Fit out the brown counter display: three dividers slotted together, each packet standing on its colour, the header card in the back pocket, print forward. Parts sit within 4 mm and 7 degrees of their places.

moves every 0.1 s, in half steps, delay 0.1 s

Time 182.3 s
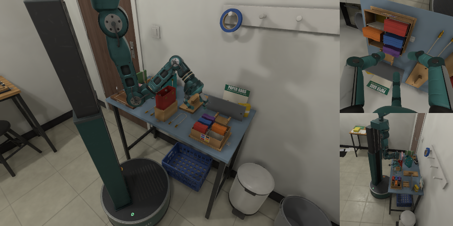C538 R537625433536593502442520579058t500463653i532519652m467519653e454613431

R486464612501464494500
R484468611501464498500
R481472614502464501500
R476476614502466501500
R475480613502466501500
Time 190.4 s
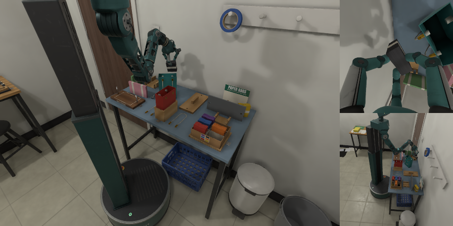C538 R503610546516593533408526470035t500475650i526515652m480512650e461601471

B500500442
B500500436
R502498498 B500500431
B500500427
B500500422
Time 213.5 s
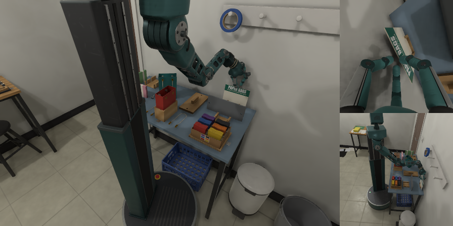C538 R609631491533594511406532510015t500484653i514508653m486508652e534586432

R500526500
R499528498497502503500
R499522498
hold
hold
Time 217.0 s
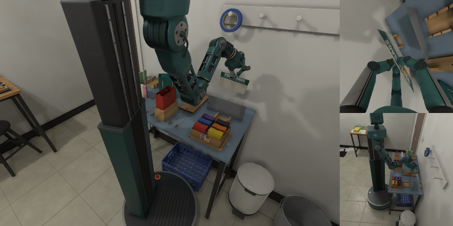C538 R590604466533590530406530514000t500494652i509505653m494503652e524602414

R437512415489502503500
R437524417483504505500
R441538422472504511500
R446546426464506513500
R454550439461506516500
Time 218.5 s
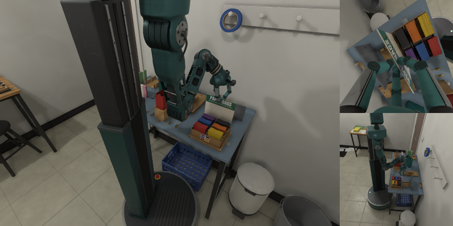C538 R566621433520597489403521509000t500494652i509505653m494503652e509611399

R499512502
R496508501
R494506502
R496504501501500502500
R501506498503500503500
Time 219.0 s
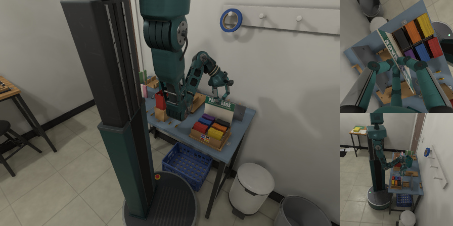C538 R565623434521596484403522508000t500494652i509505653m494503652e508611399

R502504491503500503500
R500502487503500503500
R501504489501500504500
R502508493
R502514499501500502500
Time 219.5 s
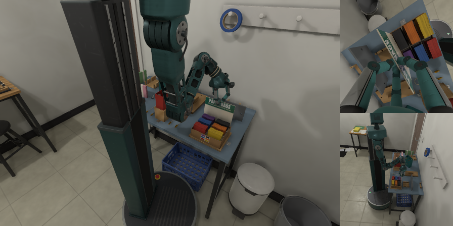C538 R565624432518597486402519508000t500494652i509505653m494503652e508611397

R502520501
R502528501
R501534502
R501538502
R500538500
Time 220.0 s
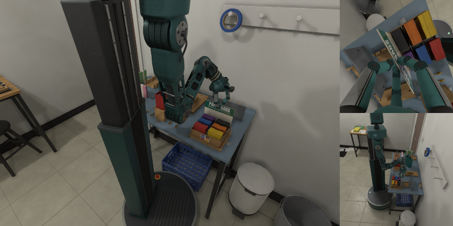C538 R565630432517597486402519508000t500494652i509505653m494503652e507612395

R500532500
R500524500
R500514500
hold
hold
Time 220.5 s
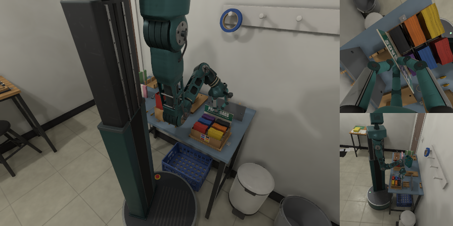C538 R565638432517597486402519508000t500494652i509505653m494503652e505612392

Rt500517489i476486483m520488484
R500500500t500506497i491495496m507496496
Rt500499500i501500500m499500500
Rt500499500
Rt500498499i501501499m499501499
Rt500498499i501501499m499501499
Rt500494500i504502499m496502500
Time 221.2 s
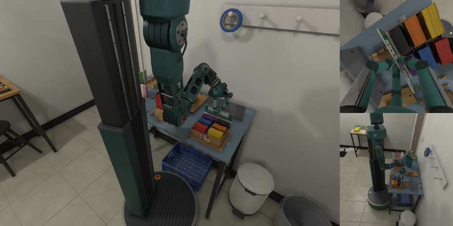C538 R565638432517597486402519508004t500491652i512507653m492505652e505612392

Rt500493500i505503499m494503500
Ri503502500m495503501
Rt500497500i500500501
Ri499499500
hold
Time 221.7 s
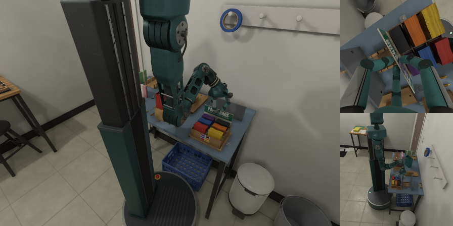C538 R565638432517597486402519508016t500484652i515509653m487508652e504612392

hold
R500482500
R498462499501500498500
R493440496509500489500
R482428489518500482500t500497500i503501500m497502500
R467424481518500476500t500491500i507504500m492505500
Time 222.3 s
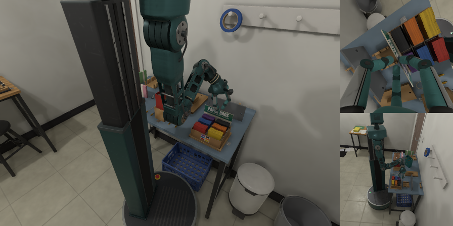C538 R565631432520597489403521509016t500484652i514508652m486508652e505612393

R455432476513500473500t500486500i512507500m488507500
R461450480506502477500t500483500i515509500m485509500
R475468487502502485500t500487500i513507500m487507500
R490486495t500492500
R498496499
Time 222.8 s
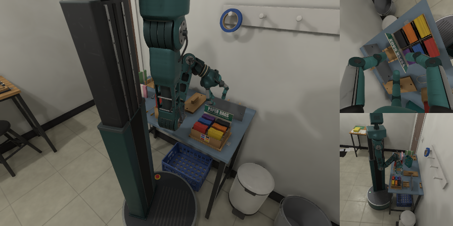C538 R557616428539592498409539512052t500465652i529517652m471517653e499613386

hold
hold
hold
hold
hold
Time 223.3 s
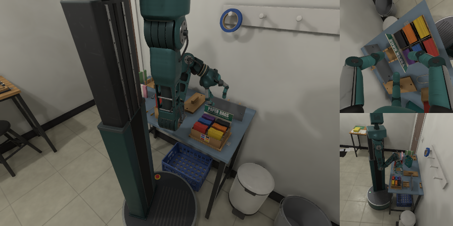C538 R557615427539592498409539512060t500462652i533519652m467519652e499613386

hold
hold
hold
hold
hold
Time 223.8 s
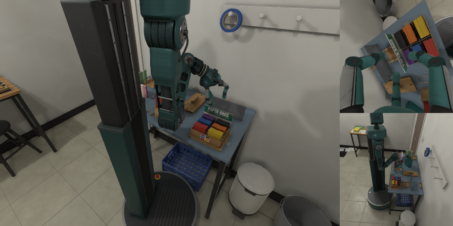C538 R557615427539592498409539512060t500462652i533519652m467519652e499613386

hold
hold
hold
hold
hold
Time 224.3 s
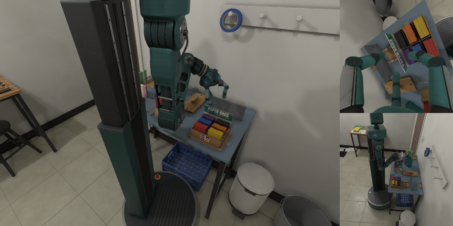C538 R557615427539592498409539512060t500462652i533519652m467519652e499613386

done
